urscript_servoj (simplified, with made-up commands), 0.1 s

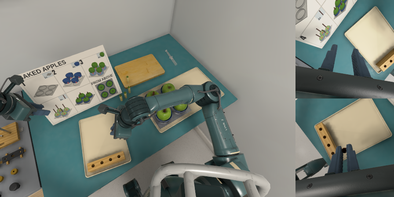R joints 103 14 -73 103 -83 79 23, 378 99 206, 15 47 -87, 94 -33 -1, 10. L joints 120 50 -98 66 -65 95 -37, 550 331 249, 21 -31 -93, -84 -55 0, 32. Torso joints 246. Base. Camera 161 54 774, 46 -21 -86, -39 -92 2
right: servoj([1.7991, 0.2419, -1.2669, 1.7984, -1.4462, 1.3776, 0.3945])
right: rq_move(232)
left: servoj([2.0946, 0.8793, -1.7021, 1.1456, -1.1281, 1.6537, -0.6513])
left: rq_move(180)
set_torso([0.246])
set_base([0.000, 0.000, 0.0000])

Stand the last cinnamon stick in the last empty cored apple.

right: servoj([1.7546, 0.4090, -1.2363, 1.8423, -1.4042, 1.4129, 0.2484])
right: rq_move(242)
set_base([0.000, 0.000, -0.0001])
